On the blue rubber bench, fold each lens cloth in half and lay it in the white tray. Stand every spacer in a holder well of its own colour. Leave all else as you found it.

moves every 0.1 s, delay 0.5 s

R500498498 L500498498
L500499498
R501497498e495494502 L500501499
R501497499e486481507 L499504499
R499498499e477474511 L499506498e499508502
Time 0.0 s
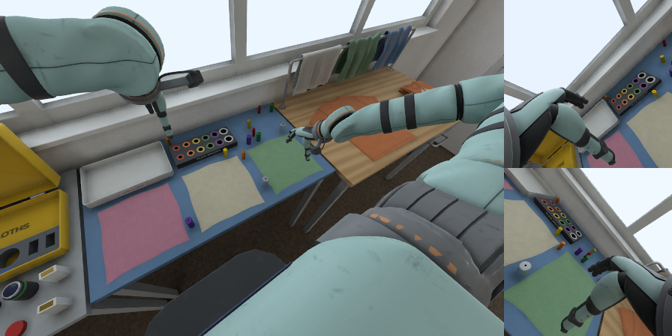C555 R543624358500600500444500583081t513490603i518589604m503590605e607535308 L451573330500600500556500417080t513510603i518411604m503411605e408521261 E466551

R498497498e478477509 L499507499e499509502
Re483484504 L499509499e499511503
Re486489500 L500511498e499513503
Re488493498 L501512498e498515504
Re488494497 L500513498e498516504
Re489495495 L499514499e498516504
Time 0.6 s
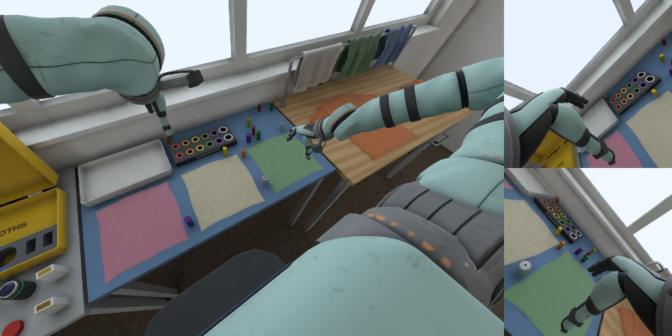C555 R543621357500600500444500583081t513490603i518589604m503590605e600524311 L452573329500600500556500417080t513510603i518411604m503411605e408521261 E466551

Re490497494 L499515499e498517505
Re490498493 L500514498e497517505
Re490499492 L500514498e497516505
Re490501492 L500514498e497516505
Re490501491 L500513498e497516505
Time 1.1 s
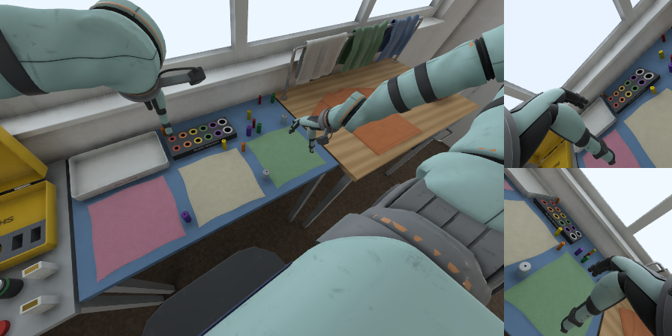C556 R546613354500600500444500583081t513490603i518589604m503590605e595512306 L454573326500600500556500417080t513510603i518411604m503411605e409521260 E466551

Re491502492 L500512498e498515505
Re492503493 L500512498e498514504
Re492503494 L500510498e498512504
R500499498e493503495 L500508498e498510504
Re494503497 L500505499e499508503
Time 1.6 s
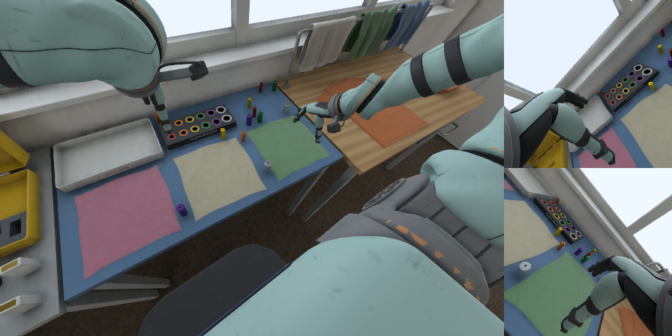C558 R549602349500600500444500583081t513490603i518589604m503590605e593501297 L457571322500600500556500417080t513510603i518411604m503411605e410519258 E466551

R500499499 L500504498e499507502
L500502498
hold
hold
hold
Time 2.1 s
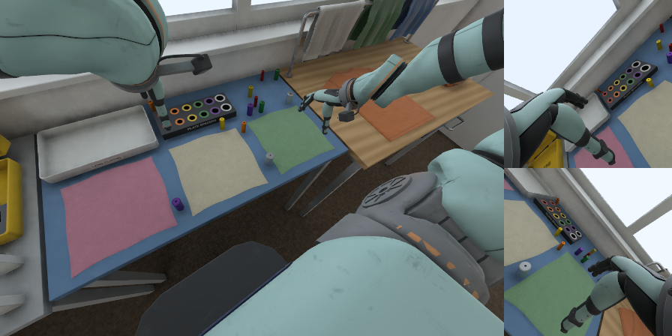C560 R552594346500600500444500583081t513490603i518589604m503590605e592494288 L460569319500600500555500417080t513510603i518411604m503411605e411516257 E466551

hold
B500501500
B502510500
B504524500
B505534499
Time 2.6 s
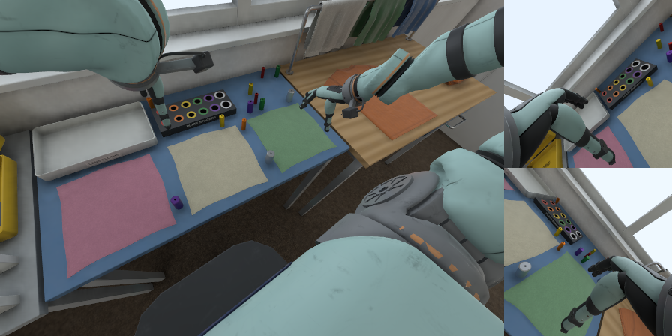C560 R552593345500600500444500583081t513490603i518589604m503590605e592493287 L460569318500600500555500417080t513510603i518411604m503411605e412516256 E466551

B505536499
B504528500
B502513500
R509503503
hold
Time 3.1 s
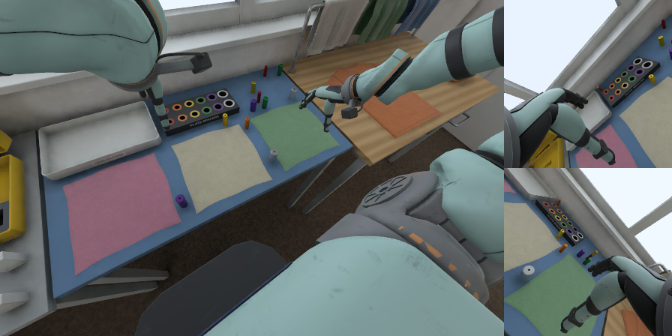C560 R551593344500600499444500583081t513490603i518589604m503590605e590492286 L459569317499600499555500417080t513510603i518411604m503411605e409516255 E466551

hold
hold
hold
hold
hold
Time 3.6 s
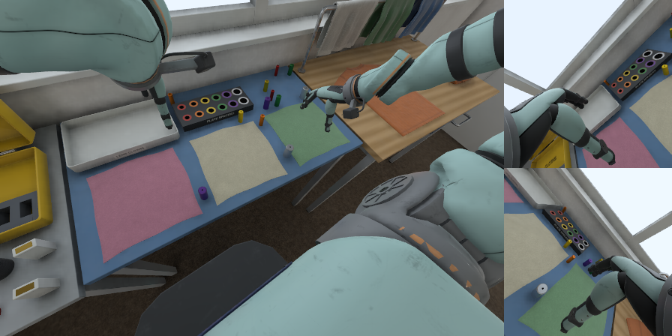C560 R552593345500600500445500583081t513490603i518589604m503590605e592493287 L461569318500600500555500417080t513510603i518411604m503411605e412516256 E466551

hold
hold
E502499
E519490
E547476
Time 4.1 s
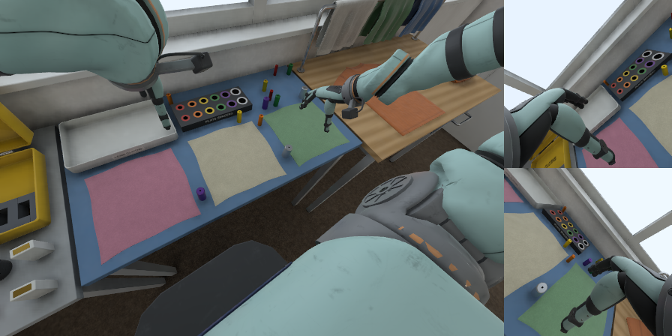C560 R552593345500600500444500583081t513490603i518589604m503590605e593493288 L461569318500600500555500417080t513510603i518411604m503411605e412516257 E466551

E575462
E588455
E580459
E552473
hold
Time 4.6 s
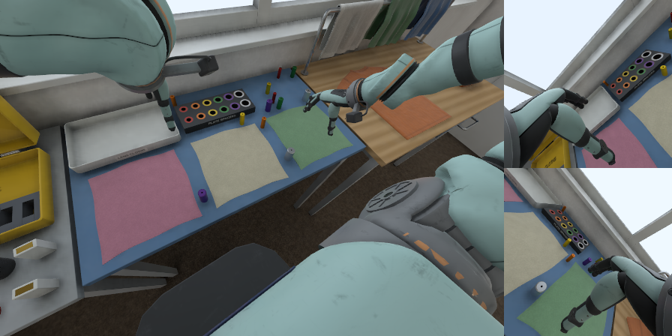C558 R560593340500600500451500587081t513490603i518589604m503590605e596493280 L467570320500600500549500413080t513510603i518411604m503411605e414517262 E471549

hold
hold
hold
hold
hold
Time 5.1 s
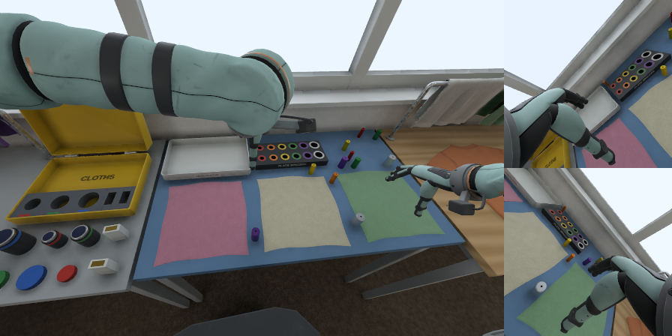C549 R596597309500600500484500599081t513490603i518589604m503590605e608496240 L501573323500600500515500401080t513510603i518411604m503411605e431520287 E491538

L491502497t500498501i500502501m500503500
L481506496t500492501i500508501m500508500
L470511495500501500500t500489501i500511501m500512500
L461515493t500488500i500512500m500512500
L456517492500501500500t500488500i500511500m500512500
L453518492500501500500t500488500i500511500m500512500
L452519492500501500500t500494500i500504500m500503500
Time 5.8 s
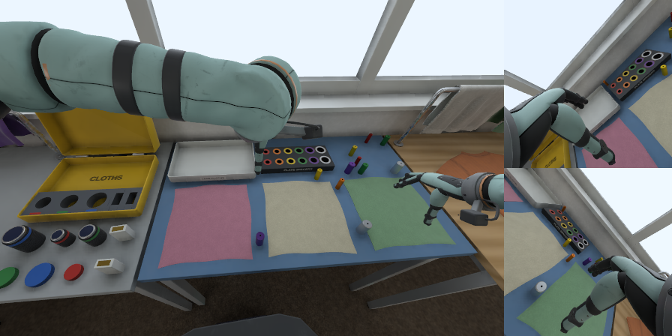C549 R596597308500600500485500599081t513490603i518589604m503590605e608497239 L499574323500600500514500401080t513509604i518412605m503412605e427521288 E492538

L453520492500501500500t501482498i500511499m500506499
L453519492t500497500i500503500m500503500
L453519492499501501500t500489499i500508499m500506499
L457517492t499505500i500498500m500501500
L463514493500501500500t500504500
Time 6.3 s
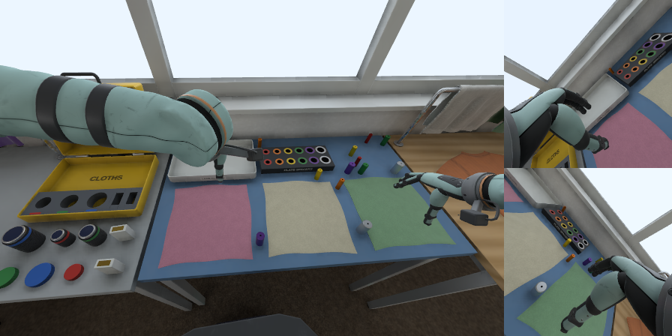C549 R597597308500600500485500599081t513490603i518589604m503590605e608497239 L477584319500600500512500401049t513492605i518430606m503430605e404528281 E492538

L472511495
L481507497
L491503498
hold
hold
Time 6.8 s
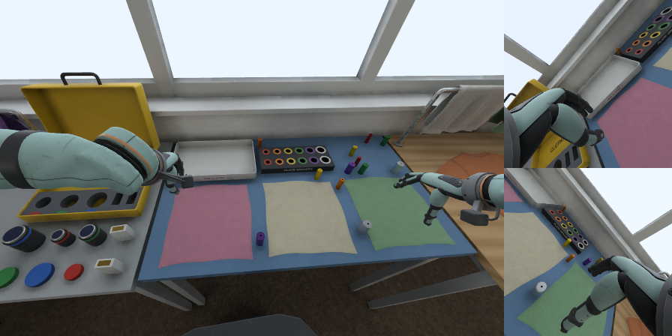C549 R597597309500600500485500599081t513490603i518589604m503590605e609497239 L453594315500600500510500401035t513483604i518436605m504434605e384536266 E492538

hold
hold
hold
L499498498
L499497498
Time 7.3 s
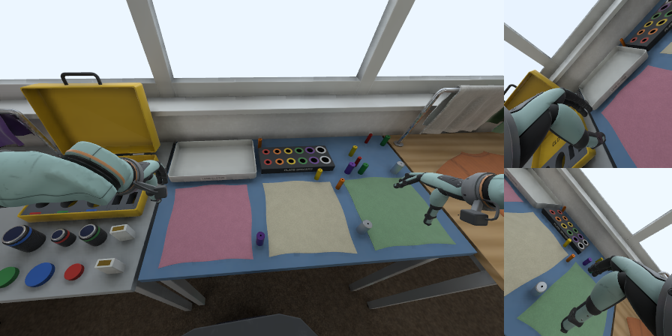C549 R597597309500600500485500599081t513490603i518589604m503590605e609497239 L446598314500600500510500400041t513487604i518434605m504434605e380538262 E492538

hold
hold
hold
hold
R499499502502502501500
R498500508504505503500
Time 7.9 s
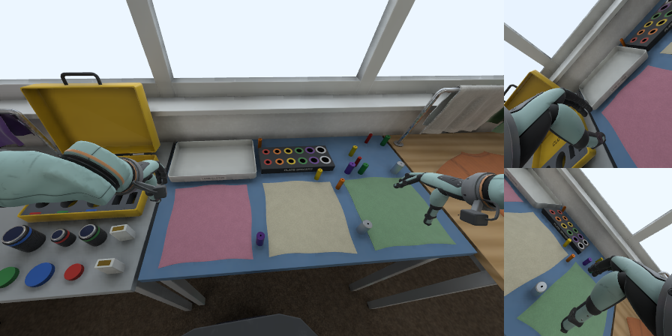C549 R597597309500600500485500599081t513490603i518589604m503590605e609497239 L446597314500600500510500400041t513487604i518434605m504434605e380537262 E492538

R497502514505507505500
R495504520507510507500
R491507524508513509500e529535506
R485509527507514511500e531544511
R478512529505514512500e528550519
R469514529502514512500e523556528
R458515528499513512500
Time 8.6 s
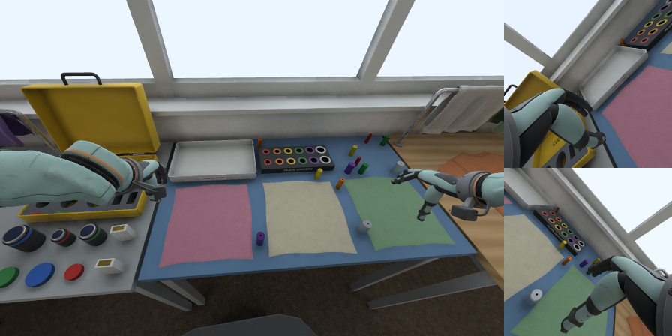C549 R595598314494600506494494600081t513490603i518589604m503590605e615503241 L446597314500600500510500400041t513487604i518434605m504434605e380537262 E492538

R445515525497510510500
R434513519494507508500e492555555
R424507512492502505500e478547561
R418501504491497501500e466540563
R418495495492493497500e456531561
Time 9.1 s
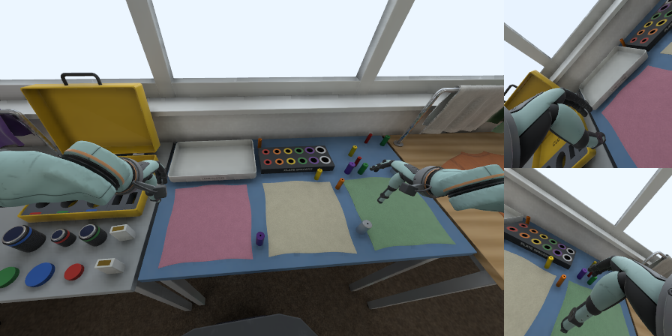C549 R582605330476596517523488597081t513490603i518589604m503590605e628531253 L446597314500600500510500400041t513487604i518434605m504434605e380537262 E492538

R420490487494489493500
R425486481496487490500
R434483478499485489500
R444482477501485489500e444499532
R453483477502486489500e448498524
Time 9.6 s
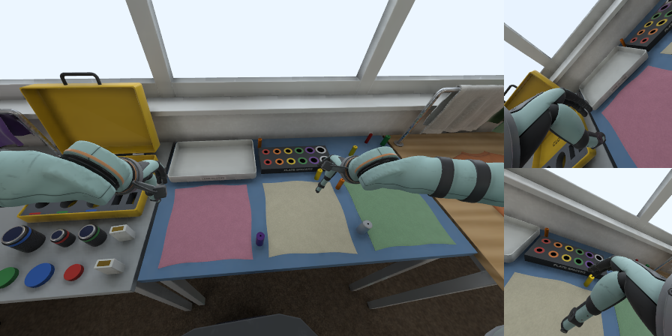C549 R543610337468595505528505596081t513490603i518589604m503590605e615555284 L446597314500600500510500400041t513487604i518434605m504434605e380537261 E492538

R463485479503488490500e456495517
R473487483504490492500e465495511
R483490487503493494500e476497507
R492494492501496497500
R498497497
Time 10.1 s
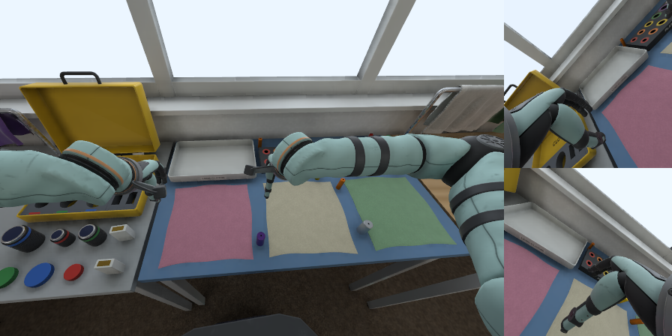C549 R507602325488599496504505600081t513490603i518589604m503590605e584556306 L446597314500600500510500400041t513487604i518434605m504434605e381537261 E492538

hold
hold
hold
hold
hold
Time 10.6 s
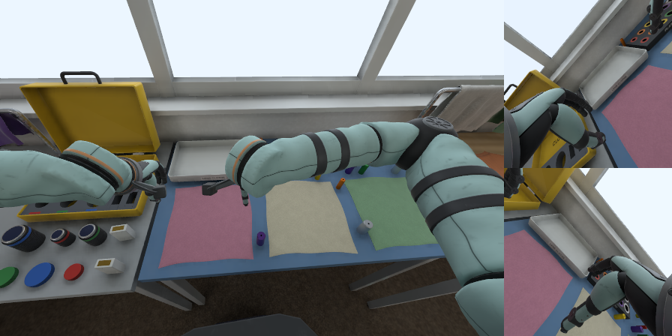C549 R496598319500600500490500600081t513490603i518589604m503590605e572553309 L446597314500600500510500400041t513487604i518434605m504434605e381537261 E492538

R501498498
hold
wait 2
R500501499e499498501 L501502499e499509501
R500509500e498495504 L501510500e497522503
R500518500e498498507 L500518500499501500500e496531506
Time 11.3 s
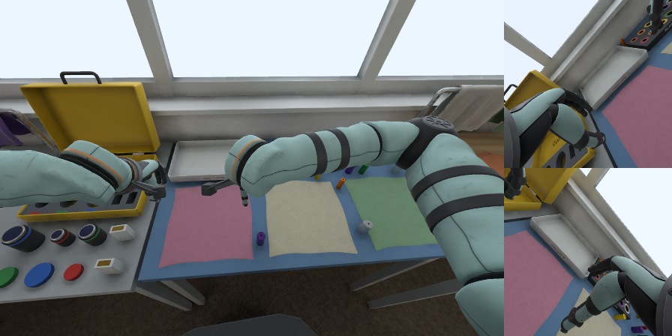C549 R496597319500600499491501600081t513490603i518589604m503590605e572553309 L446597314500600500510500400041t513487604i518434605m504434605e381537261 E492538

R501524501e497504509 L500524500e496536507
R501525501499500500500e496507509 L500525500e497536508
R500521499e495507509 L501521499e497531508
R501518498e495507509 L501518499e497528508
R501517498e494506509 L501517498e497529508
R501513498501500500500e494503508 L501514498e497527508
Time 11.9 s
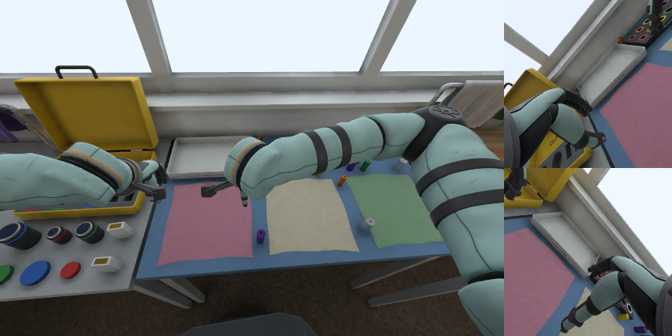C550 R497598316500600499491501600081t513490603i518589604m503590605e572547309 L446598311500600499509499400041t513487604i518434605m504434605e379543260 E492538

R501505498e494496505 L501506498501499500500e498519507
R501498498e496491500 L501498498e499509503
hold
hold
R501501498500500500500
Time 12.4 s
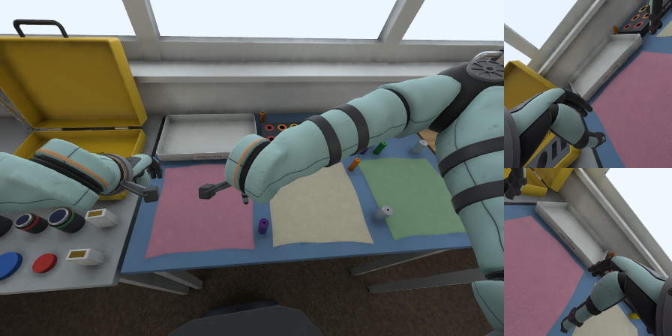C555 R498594306500600499491501600081t513490603i518589604m503590605e570533304 L448593301501600499509499400041t513487604i518434605m504434605e379543255 E492538

hold
R500501501t500504501i500496501m500496500
R500502499t500510501i500490501m500490500 L501502499
R500504498t500511501i500488501m500488500 L501505499
R501507499t500513500i500488500m500488500 L501508499
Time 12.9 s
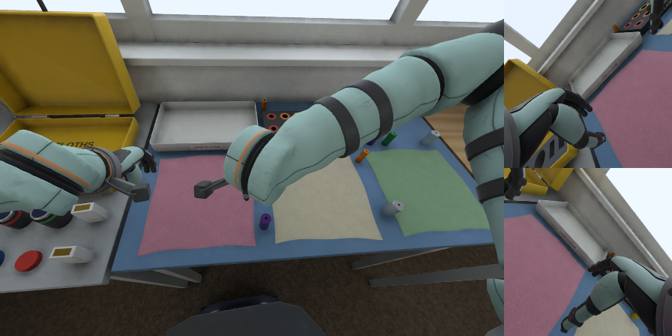C556 R499590303500600500491500600081t513490603i518589604m503590605e570525301 L448589299501600500510500400041t513487604i518434605m504433605e379540253 E492538

R501510500t500511500i500489500m500488500 L501510500
R500513500t500511500i500490500m500489500 L501512500500501501500
R500514499t500508500i500495500m500496500 L500513500
R500514499t500501500i500499500m500499500 L500514500
R501513499t500503500i500497500m500498500 L501514499
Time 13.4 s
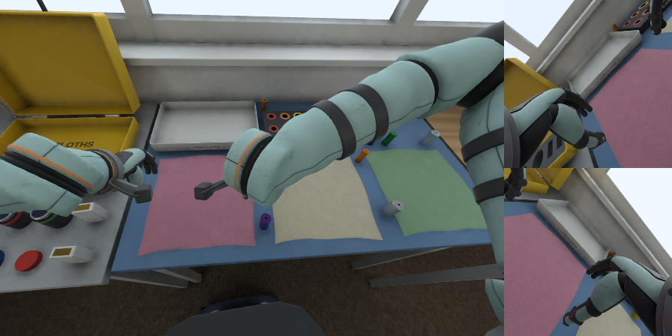C556 R499591303500600500491500600067t513499605i518578606m503580605e569527302 L448591299501600500509500400041t513487604i518434605m504433605e379542253 E492538

R501512499t501516498i500489499m500493499 L501513499
R500512499t500502500i500498500m500497500 L501511500
R500511499 L501511499
R501509500i500505500 L501509499
R501508500 L501508500
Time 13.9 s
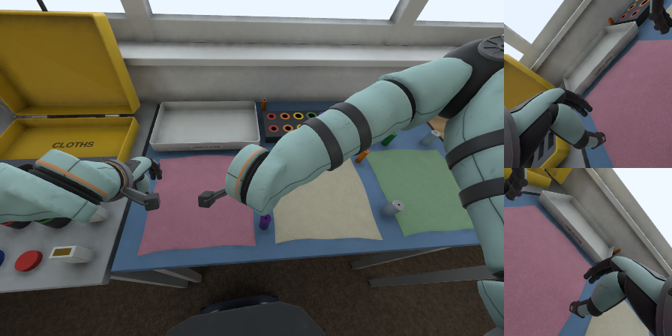C556 R499599304500600500491500600046t513511605i518568606m503570605e568533303 L448599299500600500509500400041t513487604i518434605m504433605e379547254 E492538

R500507499t500498500 L501507500
R501505499 L501505499
R501504499 L501504499
R500503499 L501503499
R500502499 L501502499
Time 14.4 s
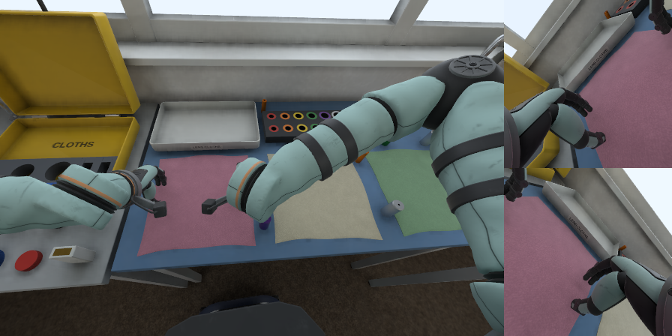C556 R499606304500600500491500600040t513513605i518566605m503566605e567538304 L448606299500600499509499400041t513487604i518434605m504433605e379552254 E492538

Lm500500501
Lt500501501
hold
hold
R500503499m500501501 L500503499
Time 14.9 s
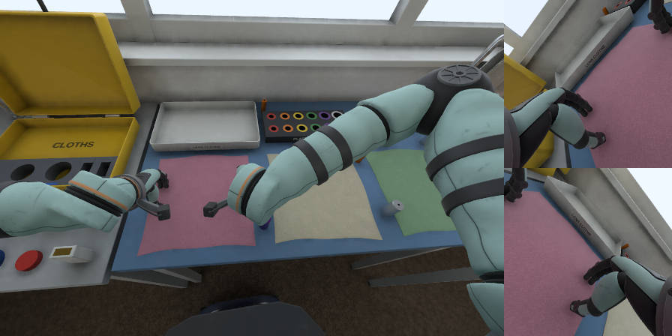C556 R498609304500600500491500600042t512512604i518566605m503566605e567540304 L448609300500600500509500400041t513487604i518434605m503433605e380554254 E492538

R500504498 Lt500502500
L500504499m500499501
R501505498 L500505499
hold
R500505499
Rt501498500 Lt499503500
hold
